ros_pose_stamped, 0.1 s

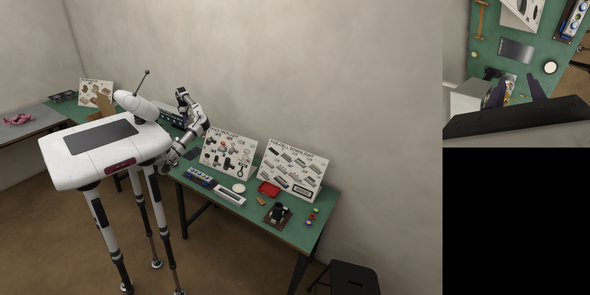R 651 390 311, 6 -5 -100, -71 -70 -1, 44. Base. Camera -204 -1122 1247, 51 64 -57, 78 -62 0
pose: {position: {x: 0.6514, y: 0.3899, z: 0.3108}, orientation: {x: 0.921, y: -0.387, z: 0.040, w: 0.012}}
gripper: {position: 0.0440}
base: {forward: 0.0000, left: 0.0000, turn_left: 0.000}

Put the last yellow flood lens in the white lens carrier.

pose: {position: {x: 0.6511, y: 0.3899, z: 0.3109}, orientation: {x: 0.921, y: -0.387, z: 0.040, w: 0.012}}
base: {forward: -0.0036, left: 0.0381, turn_left: -0.029}
